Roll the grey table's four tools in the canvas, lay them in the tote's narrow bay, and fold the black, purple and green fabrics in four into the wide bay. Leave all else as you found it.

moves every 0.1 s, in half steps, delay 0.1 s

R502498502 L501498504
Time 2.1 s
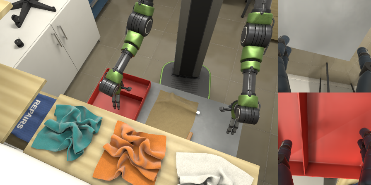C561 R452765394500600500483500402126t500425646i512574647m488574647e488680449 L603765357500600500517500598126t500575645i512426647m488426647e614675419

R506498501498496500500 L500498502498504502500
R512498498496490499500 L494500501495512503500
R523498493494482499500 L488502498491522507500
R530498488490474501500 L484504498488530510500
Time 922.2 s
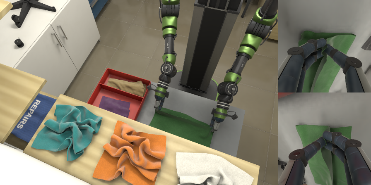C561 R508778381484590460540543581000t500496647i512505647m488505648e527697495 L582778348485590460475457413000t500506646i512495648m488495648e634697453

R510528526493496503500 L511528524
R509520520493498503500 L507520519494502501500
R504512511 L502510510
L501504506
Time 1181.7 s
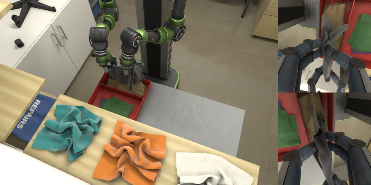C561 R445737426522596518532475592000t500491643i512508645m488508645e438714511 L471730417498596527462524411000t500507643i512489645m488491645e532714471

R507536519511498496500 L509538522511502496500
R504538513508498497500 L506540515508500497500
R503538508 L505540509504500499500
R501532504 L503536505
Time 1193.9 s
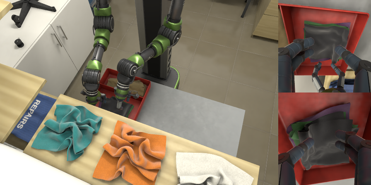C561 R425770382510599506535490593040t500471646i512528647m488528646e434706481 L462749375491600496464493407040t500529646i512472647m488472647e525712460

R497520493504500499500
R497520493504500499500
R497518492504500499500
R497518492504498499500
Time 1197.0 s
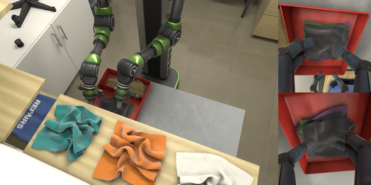C561 R423758383507600499536499593040t500471646i512528647m488528647e434708485 L462749375491600496464493407040t500529646i512472647m488472647e525712460

R502450531489500504500
R500458526491500505500
R501470520493500503500
R501482510
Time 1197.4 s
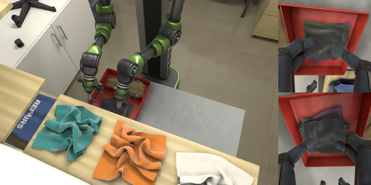C561 R423750388504600492536506593040t500471646i512528647m488528647e435711493 L462749375491600496464493407040t500529646i512472647m488472647e525711460

hold
hold
hold
R501494508t500492500i500508500m500508500 L505494507t500508500i500492500m500492500
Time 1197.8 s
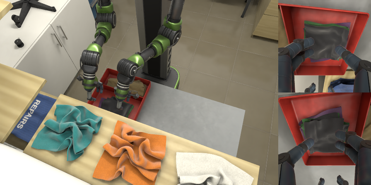C561 R423749388504600491536506593040t500471646i512528647m488528647e435711494 L462749375491600496464493407040t500529646i512472647m488472647e525711460

R500490516t500483500i500517500m500517500 L510490512500498500500t500516500i500484500m500484500
R500484524500502500500t500476500i500524500m500524500 L515484518t500524500i500477500m500477500
R500480528t500473500i500527500m500528500 L519480521500498498500t500527500i500473500m500473500
R499478532502502502500t500474500i500524500m500526500 L521478523t500528499i500472499m500472499
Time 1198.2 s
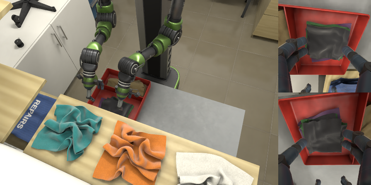C561 R423747391504600491537506593076t500452646i512546647m488546647e436711496 L463747377491600496465493407075t500547646i512455647m488455647e526712461

R499478534t500479500i500522500m500519501 L521476523t500522500i500480500m500480500
R499478534m500511500 L523478524i500488500m500488500
R499478532502502500500t500492499i500509499m500509499 L523476524502498498500t500507499i500492499m500492499
R499478534m500505499 L523478524
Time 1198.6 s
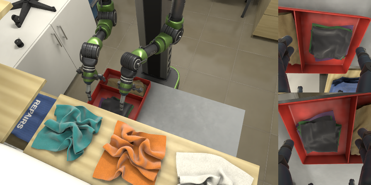C561 R423743396503600492537506593125t500428646i512572647m488569648e436712500 L467743380492600496465494407126t500573646i512430647m488430647e529713464

R499478532 L522478526
R497478534502500500500 L521478523500500498500t500501500i500498500m500498500
R499478534 L521476523501498496500
R499476534504502501500 L523476524
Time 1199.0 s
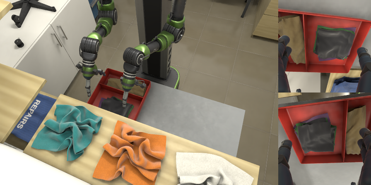C561 R423739402503600493538505592126t500425645i512573647m488574647e436713503 L471739384493600497466495406126t500575645i512426646m488426646e531713467

R499478532 L522478526
R499478532 L523478524
R499478534502500502500 L523478524502500498500
R499478534 L523478524
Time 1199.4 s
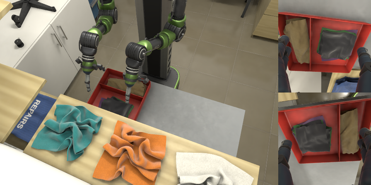C561 R422736408503600494539504592126t500425645i512574647m488574647e436714506 L475735388495600497467495406126t500575645i512426647m488426647e533714469

R499478534502502502500 L522478526503498496500
R499480534504502501500 L522478526
R499480534 L522480526
R499480534 L525480524500500498500
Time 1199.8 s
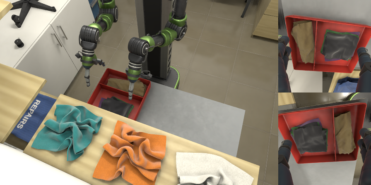C561 R422732414502600496539503592126t500425645i512574647m488574647e437714510 L479732392496600498467497406126t500575645i512426647m488426647e534714471

R499480534502502500500 L525482524501498496500
R499480536504502503500 L525480524
R499480536 L524482526503498496500
R499482536504500501500 L525482524
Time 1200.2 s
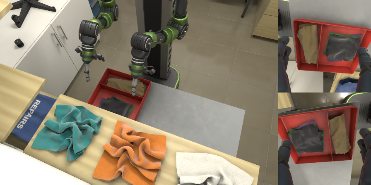C561 R422729420501600497540502592126t500425645i512574647m488574647e437714513 L484728396498600498468498405126t500575645i512426647m488426647e536714474

R499482534504500501500 L525482524
R499482534 L525480524500500498500
R499482534504502503500 L525482524503500496500
R500484528 L521486521
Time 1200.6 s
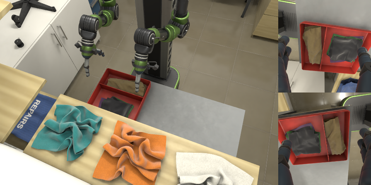C561 R422726426501600499540501592126t500425645i512574647m488574647e437715515 L488725400499600499468499405126t500575645i512426647m488426647e538715476

R501488522 L516488516
hold
hold
hold
